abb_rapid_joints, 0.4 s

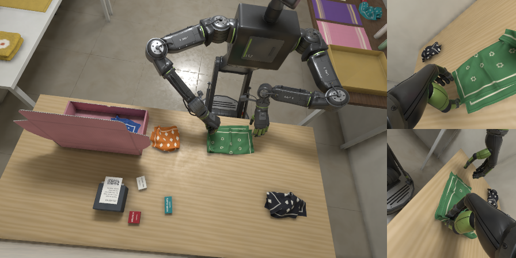R joints 88 61 -117 112 105 -33 -56, 393 -187 42, 13 -2 -99, 1 100 -2, 0, tips 16 34 125, 22 49 125, 6 49 126, -12 47 122, -28 49 109. L joints 86 20 -109 124 42 -94 118, 390 35 84, 0 1 -100, -99 -16 0, 49, tips 15 -15 124, 21 -79 125, 4 -79 125, -13 -79 122, -28 -81 109. Torso joints 428. Base. Camera 905 -343 1082, -43 6 -90, -8 99 10
T_ROB_R: MoveAbsJ [88.0,61.0,-116.5,112.1,104.6,-33.4,-56.4], vmax, fine, tool0;
T_ROB_R: g_MoveTo 0.0;
T_ROB_R: Set_thumb [15.5,34.3,124.8];
T_ROB_R: Set_index [22.1,49.2,125.4];
T_ROB_R: Set_middle [6.1,49.1,125.7];
T_ROB_R: Set_ring [-12.3,47.3,121.9];
T_ROB_R: Set_little [-27.6,48.9,109.4];
T_ROB_L: MoveAbsJ [85.8,19.9,-108.6,123.6,42.4,-93.5,118.4], vmax, fine, tool0;
T_ROB_L: g_MoveTo 49.2;
T_ROB_L: Set_thumb [14.9,-14.6,124.2];
T_ROB_L: Set_index [20.8,-79.0,125.4];
T_ROB_L: Set_middle [4.4,-78.6,125.3];
T_ROB_L: Set_ring [-13.0,-79.4,121.9];
T_ROB_L: Set_little [-27.8,-81.5,109.1];
Set_torso [427.8];
Set_base [0.0,0.0,0.0];

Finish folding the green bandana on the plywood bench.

T_ROB_R: MoveAbsJ [87.9,61.0,-116.5,112.1,104.6,-33.3,-56.5], vmax, fine, tool0;
T_ROB_R: Set_thumb [18.8,64.7,111.9];
T_ROB_R: Set_index [18.6,31.6,117.0];
T_ROB_R: Set_middle [5.2,39.9,120.6];
T_ROB_R: Set_ring [-12.2,47.8,121.8];
T_ROB_R: Set_little [-27.6,49.1,109.4];
T_ROB_L: MoveAbsJ [90.3,21.6,-108.7,120.8,43.2,-80.0,102.7], vmax, fine, tool0;
T_ROB_L: g_MoveTo 49.7;
T_ROB_L: Set_thumb [15.0,-13.9,124.1];
T_ROB_L: Set_index [20.8,-79.3,125.4];
T_ROB_L: Set_middle [4.4,-79.5,125.3];
T_ROB_L: Set_ring [-12.9,-79.6,121.8];
T_ROB_L: Set_little [-27.7,-82.2,108.9];
Set_base [-0.1,0.2,0.0];
